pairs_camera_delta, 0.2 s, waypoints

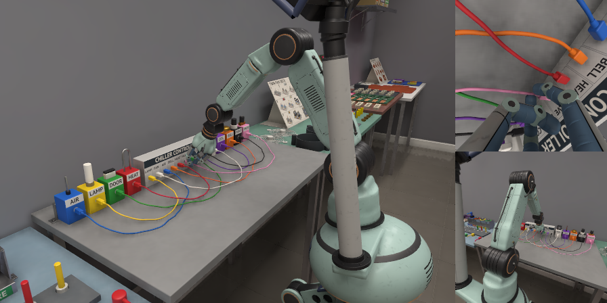R -130 49 1318, -40 73 55, -72 -62 31, 18, tips 0 28 103, 10 6 147, -10 5 147. Base. Camera 1354, 1 -94 -34

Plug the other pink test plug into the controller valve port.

rotation rx=+0.4 ry=-0.3 rz=+0.2 grip=-4 thumb thumb_x=+0 thumb_y=+0 thumb_z=-1 index index_x=-3 index_y=-2 index_z=-1 middle middle_x=+4 middle_y=-1 middle_z=-1 | base forward=+0 left=+0 turn_left=+0.0
